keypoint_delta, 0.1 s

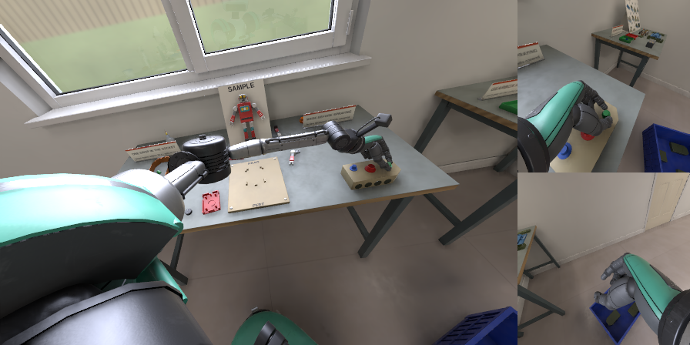R 636 270 -54, 41 72 56, 81 0 -59, 16, tips 15 25 124, 15 69 126, 7 43 74, -10 40 66, -21 39 60. L 342 404 397, 57 73 -39, -56 0 -83, 8, tips 16 -31 124, 16 -61 125, 6 -45 62, -10 -43 56, -22 -42 51. Base. Head 40 34. Camera 463, -10 69 72, 99 14 0

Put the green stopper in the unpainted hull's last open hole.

R500500500t500500500i500500500m500500500r500500500l500500499 L494490493503501504498501497t499499499i499500500m500500500r500501500l500500500 B500500500
